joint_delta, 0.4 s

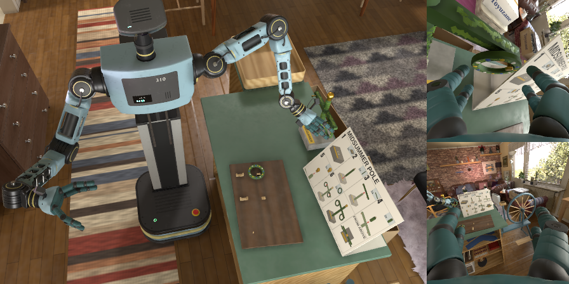R joints 22 27 19 93 -74 91 -141, 514 -236 427, 33 94 -7, 93 -34 -11, 112, tips 19 -66 131, 19 66 131, -19 66 131, -19 -66 131. L joints 46 119 -109 113 -31 -40 -63, 242 703 183, 54 65 -53, 71 -1 71, 87, tips 18 52 131, 19 -52 131, -19 -50 131, -19 50 131. Torso joints 836. Base. Camera 1091 53 1444, -58 11 -81, 21 98 -1

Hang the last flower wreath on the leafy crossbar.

R501500498499499499500500 L468535555592590586514505t500503500i500498500m500496500r500504500 B500500500
